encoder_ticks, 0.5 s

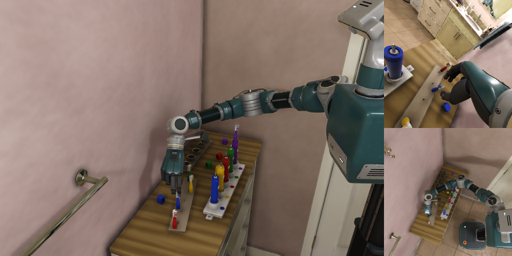R joints 57 46 -66 78 101 -66 -65, 561 -158 967, 0 0 -100, 9 100 0, 32, tips 15 24 124, 24 70 126, 6 70 125, -10 40 66, -21 39 59. Torso joints 829. Base. Camera 489 792 1703, 2 -89 -46, -100 -3 1
2697,2566,1302,2933,3202,1292,1306,32,15,24,124,24,70,126,6,70,125,-10,40,66,-21,39,59,829,0,0,2048

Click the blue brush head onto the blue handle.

2652,2533,1299,2873,3188,1325,1253,31,14,24,125,24,70,126,6,71,126,-10,40,66,-21,39,59,829,0,0,2048
